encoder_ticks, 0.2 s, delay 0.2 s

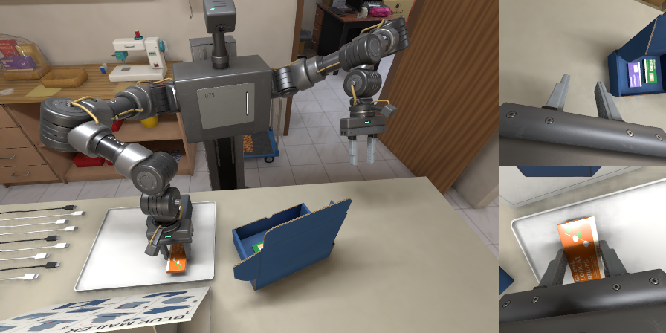R joints 113 29 -122 99 -66 9 -11, 576 -257 878, 13 -3 -99, -20 -98 0, 51. L joints 137 47 -112 117 -72 5 -26, 552 302 1084, 52 -7 -85, -12 -99 0, 41. Torso joints 629. Base. Camera 969 -145 1544, -71 19 -68, 27 96 -1
3339,2377,659,3172,1302,2155,1928,51,3606,2578,769,3382,1231,2110,1747,41,629,0,0,2048

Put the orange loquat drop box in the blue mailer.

3427,2296,674,3070,1255,2290,1879,48,3606,2578,768,3380,1232,2111,1745,41,629,0,0,2048
